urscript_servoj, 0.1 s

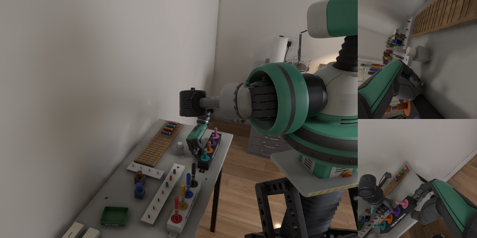R joints 59 27 -87 65 140 -34 9, 499 54 105, -45 84 -30, 86 31 -40, 26, tips 15 26 124, 24 67 125, 6 67 125, -10 40 66, -21 39 59. L joints 67 33 -99 65 77 -104 140, 395 279 16, -40 -15 -90, 37 -93 -1, 0, tips 15 -38 124, 16 -59 126, 7 -44 64, -10 -41 57, -21 -41 52. Torso joints 323. Base. Camera -552 608 840, 82 -20 -54, -24 -97 0
servoj([1.0327, 0.4690, -1.5165, 1.1268, 2.4474, -0.5931, 0.1491]) # right
rq_move(186) # right
set_thumb([0.015, 0.026, 0.124]) # right
set_index([0.024, 0.067, 0.125]) # right
set_middle([0.006, 0.067, 0.125]) # right
set_ring([-0.010, 0.040, 0.066]) # right
set_little([-0.021, 0.039, 0.059]) # right
servoj([1.1635, 0.5727, -1.7212, 1.1359, 1.3417, -1.8236, 2.4521]) # left
rq_move(255) # left
set_thumb([0.015, -0.038, 0.124]) # left
set_index([0.016, -0.059, 0.126]) # left
set_middle([0.007, -0.044, 0.064]) # left
set_ring([-0.010, -0.041, 0.057]) # left
set_little([-0.021, -0.041, 0.052]) # left
set_torso([0.323])
set_base([0.000, 0.000, 0.0000])

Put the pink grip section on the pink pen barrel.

servoj([1.0333, 0.4704, -1.5171, 1.1294, 2.4469, -0.5918, 0.1501]) # right
rq_move(185) # right
set_thumb([0.015, 0.025, 0.124]) # right
set_little([-0.022, 0.039, 0.059]) # right
servoj([1.1744, 0.5924, -1.7134, 1.1692, 1.3454, -1.8334, 2.4594]) # left
set_thumb([0.016, -0.046, 0.121]) # left
set_index([0.018, -0.046, 0.122]) # left
set_middle([0.006, -0.044, 0.063]) # left
set_ring([-0.010, -0.042, 0.056]) # left
set_little([-0.021, -0.042, 0.051]) # left
